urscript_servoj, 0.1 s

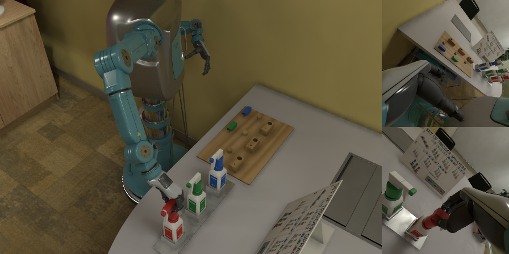R joints 14 116 -75 82 29 19 94, 242 -728 232, 0 1 -100, 90 -44 -1, 16, tips 15 29 124, 23 59 125, 5 60 125. L joints -35 12 15 134 76 -82 35, 191 132 183, -32 -92 -22, -80 14 58, 96, tips 15 12 123, 21 -106 124, 4 -106 125. Torso joints 366. Base. Camera 428 -1448 1281, -12 71 -69, 99 16 -1
servoj([0.2469, 2.0239, -1.3120, 1.4391, 0.5025, 0.3267, 1.6325]) # right
rq_move(214) # right
set_thumb([0.015, 0.029, 0.124]) # right
set_index([0.023, 0.059, 0.125]) # right
set_middle([0.005, 0.060, 0.125]) # right
servoj([-0.6187, 0.2173, 0.2654, 2.3393, 1.3270, -1.4244, 0.6076]) # left
rq_move(0) # left
set_thumb([0.015, 0.012, 0.123]) # left
set_index([0.021, -0.106, 0.124]) # left
set_middle([0.004, -0.106, 0.125]) # left
set_torso([0.366])
set_base([0.000, 0.000, 0.0000])

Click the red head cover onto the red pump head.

servoj([0.2447, 2.0275, -1.3108, 1.4400, 0.5020, 0.3303, 1.6342]) # right
rq_move(254) # right
set_thumb([0.018, 0.058, 0.112]) # right
set_index([0.020, 0.042, 0.117]) # right
set_middle([0.005, 0.050, 0.121]) # right
set_base([0.000, 0.000, -0.0002])
